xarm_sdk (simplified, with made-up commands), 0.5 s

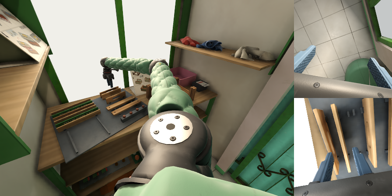R 706 -914 128, 0 0 -100, -87 50 0, 40. L 457 466 51, 6 16 -98, 25 -96 -15, 110. Base. Head -72 34. Camera 85 -86 660, 26 -79 -56, -95 -31 0
right.set_servo_cartesian([705.7, -913.7, 128.4, 179.7, 0.0, -120.0])
right.set_gripper_position(310)
left.set_servo_cartesian([456.6, 465.8, 51.0, -171.6, -5.6, 13.6])
left.set_gripper_position(850)
base.move(0.0, 0.0, 0.0)
head.move(-71.7, 34.2)

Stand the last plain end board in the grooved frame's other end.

right.set_servo_cartesian([705.4, -914.9, 50.4, 179.8, 0.0, -120.0])
right.set_gripper_position(179)
left.set_servo_cartesian([457.0, 465.6, 51.1, -171.6, -5.6, 13.6])
